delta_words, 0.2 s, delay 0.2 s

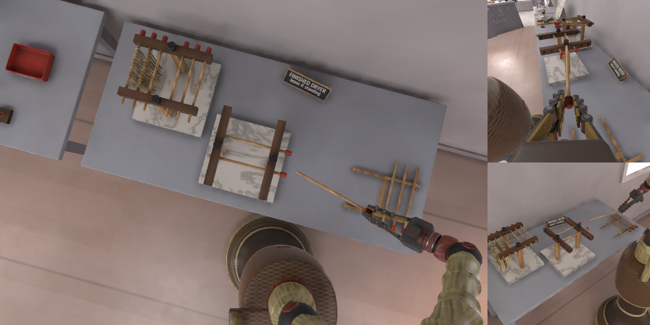R 426 1110 -84, -67 63 39, 50 0 86, 17. Base. Camera 1412, 0 100 7, 100 0 0

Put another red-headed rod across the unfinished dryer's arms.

R left 34 down 36 away 17 ccw 13 close 9 B500500500
